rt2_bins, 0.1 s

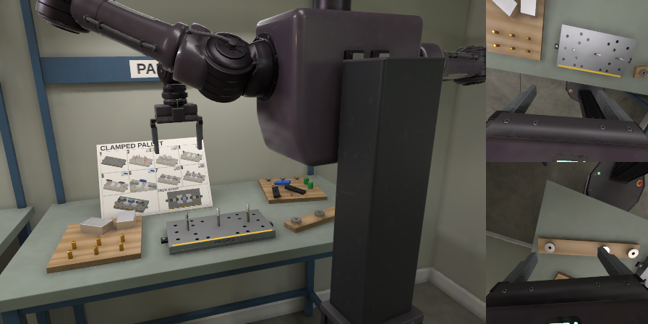R 334 -384 189, 0 0 -100, -28 96 0, 110. L 384 252 326, 0 0 -100, -4 -100 0, 110. Base. Camera -511 441 525, 88 -38 -27, -40 -92 -2

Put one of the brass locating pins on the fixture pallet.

0 128 128 128 128 128 128 0 128 128 128 128 128 128 0 145 131 135
